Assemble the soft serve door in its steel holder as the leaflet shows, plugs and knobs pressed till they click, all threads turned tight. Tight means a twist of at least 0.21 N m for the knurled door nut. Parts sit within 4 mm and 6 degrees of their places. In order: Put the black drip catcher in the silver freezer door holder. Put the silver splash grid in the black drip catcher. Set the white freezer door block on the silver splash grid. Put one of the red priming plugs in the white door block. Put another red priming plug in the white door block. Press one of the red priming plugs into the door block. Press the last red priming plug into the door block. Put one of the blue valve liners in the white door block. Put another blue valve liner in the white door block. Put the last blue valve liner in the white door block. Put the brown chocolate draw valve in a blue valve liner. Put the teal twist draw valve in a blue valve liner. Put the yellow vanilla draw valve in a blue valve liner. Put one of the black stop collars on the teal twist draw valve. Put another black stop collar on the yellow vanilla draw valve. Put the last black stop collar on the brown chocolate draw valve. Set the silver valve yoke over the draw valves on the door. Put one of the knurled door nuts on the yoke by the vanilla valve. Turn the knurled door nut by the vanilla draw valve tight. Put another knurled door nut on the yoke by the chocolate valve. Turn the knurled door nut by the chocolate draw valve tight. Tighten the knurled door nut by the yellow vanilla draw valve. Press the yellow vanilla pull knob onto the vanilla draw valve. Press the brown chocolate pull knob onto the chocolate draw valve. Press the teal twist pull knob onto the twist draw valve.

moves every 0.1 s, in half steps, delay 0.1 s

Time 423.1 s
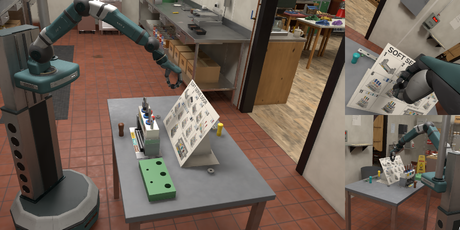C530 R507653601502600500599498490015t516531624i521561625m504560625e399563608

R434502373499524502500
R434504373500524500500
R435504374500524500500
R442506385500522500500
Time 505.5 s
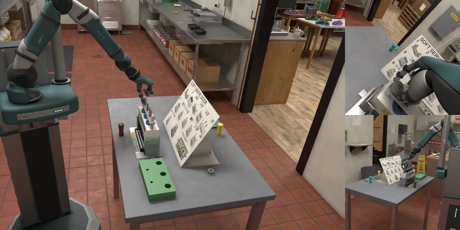C530 R473669593501600500592499539006t502530624i530558626m506543573e393553554

Rt511507498i492491496
Rt512508498i492491496
Rt512509498i493490496
Rt512510497i495489496
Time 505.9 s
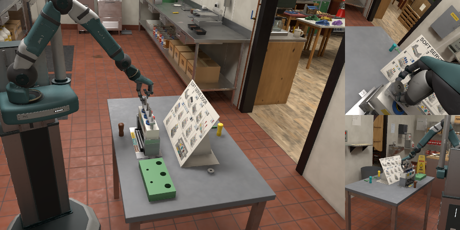C530 R473669593501600500592499539011t507526624i523561626m506543573e393553554

Ri497488496
Rt509512497
Rt504497500i498502500
Rt503495500i499505500
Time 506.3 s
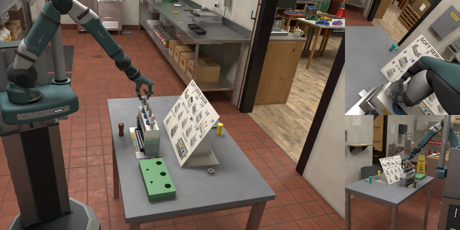C530 R473669593501600500592499539014t515524624i516563626m506543573e393553554

Rt500495500i500504500
Rt493498500i506502500
Rt486502500i512498500
Rt484506500i515494500
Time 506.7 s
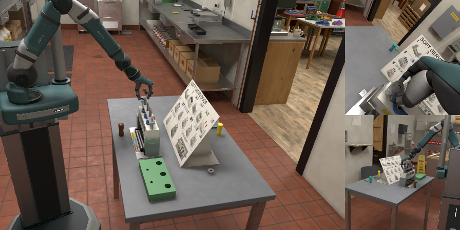C530 R473669593501600500592499539021t515519624i517567626m506543573e393553554

R500502500t489508500i511492499
Rt498509500i503491499
Rt505512499i495489497
Rt508512499i492488497
